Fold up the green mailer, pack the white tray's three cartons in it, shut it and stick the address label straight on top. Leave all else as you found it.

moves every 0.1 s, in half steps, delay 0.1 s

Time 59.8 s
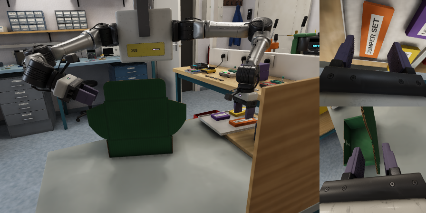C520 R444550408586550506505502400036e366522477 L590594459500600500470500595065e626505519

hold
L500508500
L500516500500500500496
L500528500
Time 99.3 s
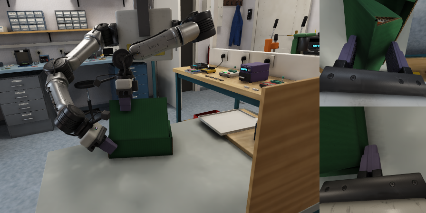C520 R455598404571571503503500400000e387538471 L466570430500599483497517599057e540498458

R500500502 L501522512486500499500e496494500
hold
hold
hold
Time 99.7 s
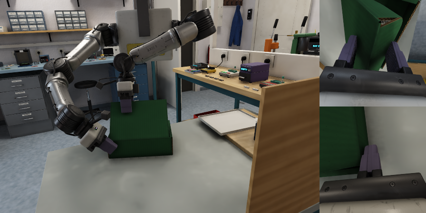C520 R455598404571571503503500400000e387538471 L466573432501597477497523597056e540497458

L503518508488500499500
L501530514474498500500
L501534516472500500500
L501532512476500500500
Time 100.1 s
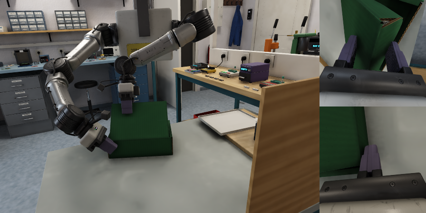C520 R455598404571571503503500400000e387538471 L466577434501593464497537593057e538498458

L501530510480500499500
L500530506484500499500
L500528504
L500528502500500500517
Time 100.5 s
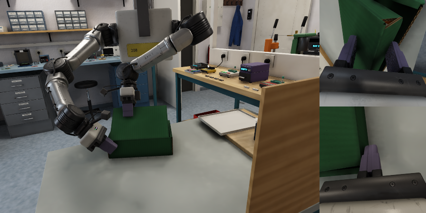C520 R455598404571571503503500400000e387538471 L466582436502588453498547588057e536501458

L501524508510500501500
L501518514520498501500e502506500
L499514518528498500500
L499514520530500502500
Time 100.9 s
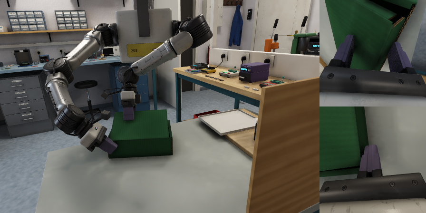C520 R455598404571571503503500400000e386538471 L466585439502593464497536593074e536503458

L499520522528500502500
L500524524524500500500
L499524520518500501500
L501522512512500501500
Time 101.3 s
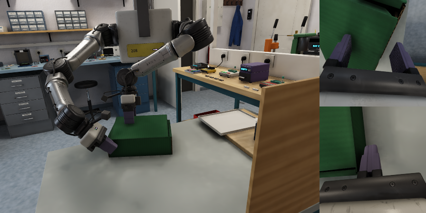C520 R455598404571571503503500400000e386538471 L465589443501598480496520598074e537507458

L500520506
L500518504
L500514502502500500500
L500510502
